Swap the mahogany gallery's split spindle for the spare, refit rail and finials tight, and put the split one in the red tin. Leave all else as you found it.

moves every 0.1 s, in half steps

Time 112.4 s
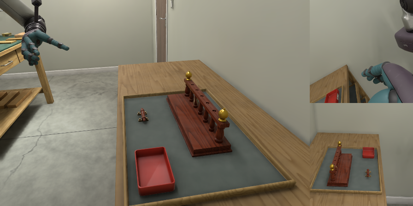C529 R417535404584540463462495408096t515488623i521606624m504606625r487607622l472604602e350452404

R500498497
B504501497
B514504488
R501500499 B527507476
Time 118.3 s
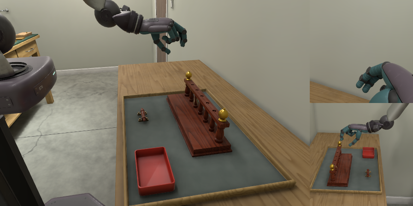C529 R518536415553583519585448492040t515520624i523574625m506574625r490540566l479539559e422434394

hold
R497498494
R497496494
hold
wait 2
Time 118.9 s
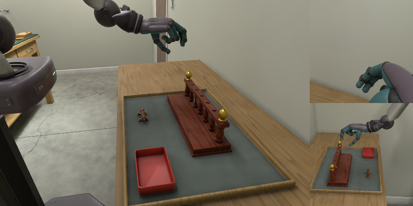C529 R518536415553583519585448492040t515520624i523574625m506574625r490540566l479539559e421434394

R506504506490486504500
R516512518480472512500
R535526536467454523500
R549538550460444533500
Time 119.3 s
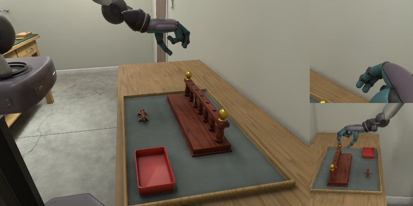C529 R521539419542589516589456514040t515520624i523574625m506574625r490540566l479539559e424435393

R558544550466466545500
R558542547481508551500
R542532540495544545500
R522518532504562531500e471554649
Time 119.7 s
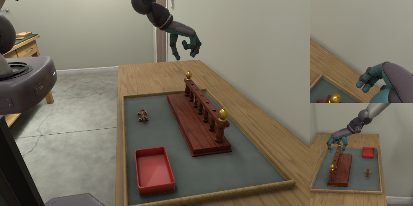C529 R530547426515599506598484514040t515520624i523574625m506574625r490540566l479539559e432440400

R510506521506568517500e455558645
R507500510504576510500
R510502507506590508500
R510502510507604510500
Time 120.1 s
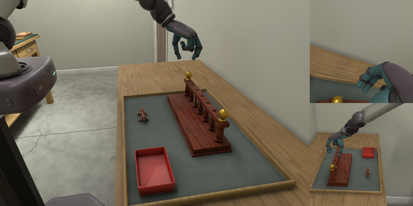C529 R531548428509600504594493467040t515520624i523574625m506574625r490540566l479539559e425451424

R510504512506614511500
R507504513506618511500
R507506510503620511500
R506510508502618510500
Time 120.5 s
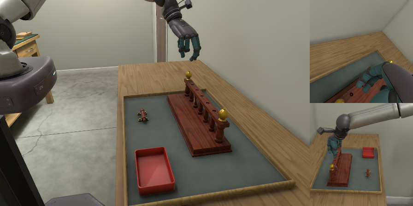C529 R533549431505600502552499414040t515520624i523574625m506574625r490540566l479539559e427471440

R507512507500614511500
R504520504499602510500
R503532503500576508500
R500538500500548506500
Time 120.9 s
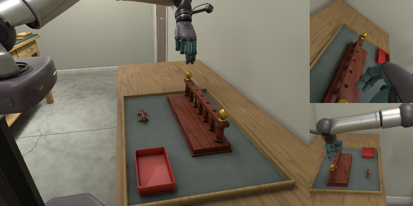C529 R534553432501600500499500400040t515520624i523574625m506574625r490540566l479539559e444487440

R500526497502524504500
R498512496
hold
hold
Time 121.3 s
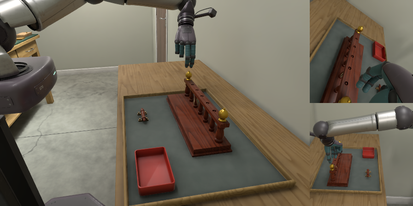C529 R534556432500600500492500400040t515520624i523574625m506574625r490540566l479539559e449490438

hold
R503514497t500502500i500498500m500498500
R503528497t500506500l500501500
R506544497t500501500
R504546498501500499500t500508499i500497500m500497500r501500499l500500499
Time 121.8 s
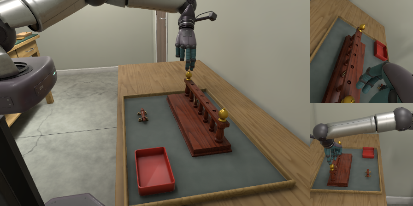C529 R535560432499600500492500400034t515523624i523573625m506572625r490540566l478539559e450492438

R503544497t500498500i500499500m500500501r501500500l501500500
R500536497t500503500i500496500m500495500
R498524496t500500501m500497500
R497514497t501508499m500496499r500500499l500500499
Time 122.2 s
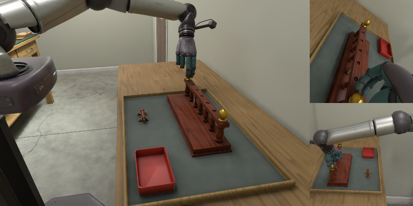C529 R535567432500600500492500400028t515525624i523569625m506568625r491540566l479539559e451496438

Rt500503500i500497500m500496500r499500500l500500501
Rt499504500i500496500m500496500l500500501
Rt499497500i500496500m500496500r500500501
Ri500496500m500501500
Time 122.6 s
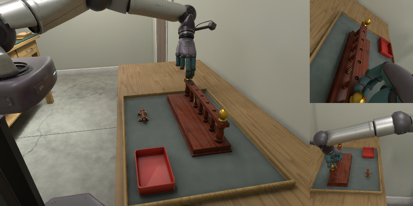C529 R535567432500600500492500400022t515528624i523565625m506565625r490540566l479539560e451496438

Rt500498500i500496500
Rt501507499i500498500m500496499r500500499l500500499
Rt502520494i499492497m500490496r500500497l500500497
Rt503530489i498487495m500485494
